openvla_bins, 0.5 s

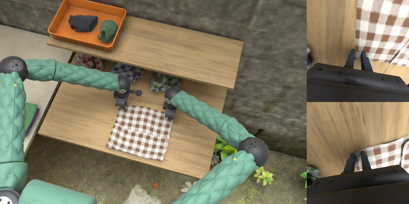R 93 73 1872, -2 49 87, -27 84 -48, 19. L -158 16 1900, -2 49 87, -27 84 -48, 19. Base. Camera 1705, 1 -46 -89

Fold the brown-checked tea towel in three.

126 134 125 127 129 128 10 126 134 125 128 127 128 12 128 128 128
